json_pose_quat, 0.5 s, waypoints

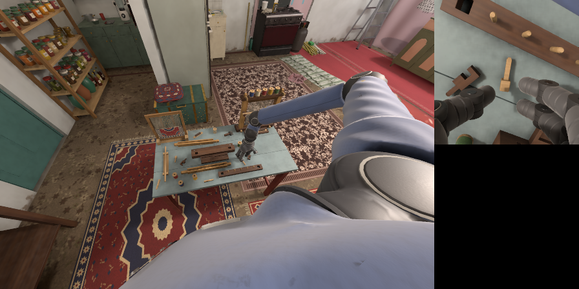R 566 -443 73, -1 4 -100, -17 98 5, 27, tips 0 -26 176, 15 24 178, -15 24 178. Base. Head -23 53. Camera 123 -38 998, 54 -23 -81, -40 -92 0
{"arm": {"position": [0.566, -0.443, 0.073], "rotation": [0.004, 0.085, -0.996, -0.022], "gripper": 0.027, "thumb": [0.000, -0.026, 0.176], "index": [0.015, 0.024, 0.178], "middle": [-0.015, 0.024, 0.178]}, "base": [0.000, 0.000, 0.000], "head": [-0.407, 0.933]}

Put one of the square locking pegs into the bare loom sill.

{"arm": {"position": [0.567, -0.442, 0.062], "rotation": [0.003, 0.085, -0.996, -0.022], "gripper": 0.024, "thumb": [0.000, -0.024, 0.177], "index": [0.015, 0.023, 0.178], "middle": [-0.015, 0.023, 0.178]}, "head": [-0.405, 0.933]}
